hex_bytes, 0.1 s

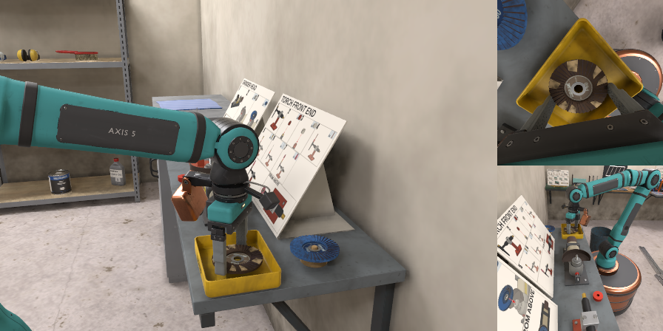R -33 413 694, 0 100 0, -34 0 -94, 97. Camera 445, 0 31 95, 100 0 0

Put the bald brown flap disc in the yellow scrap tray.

8017FE8317FC7FC7F335D
